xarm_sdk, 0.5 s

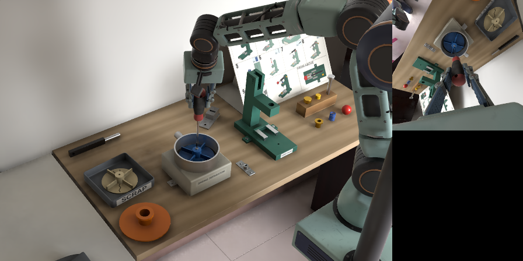R 502 145 1052, 31 -21 -93, 55 84 0, 32. Base. Camera -466 935 1949, 61 -49 -63, -61 -79 3
arm.set_servo_cartesian([502.2, 145.5, 1051.7, -179.9, 21.9, 146.9])
arm.set_gripper_position(197)
base.move(0.0, 0.0, 0.0)

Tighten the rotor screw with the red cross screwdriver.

arm.set_servo_cartesian([501.9, 140.2, 1051.9, -179.4, 21.4, 198.1])
arm.set_gripper_position(0)
base.move(-0.1, -0.2, 0.0)
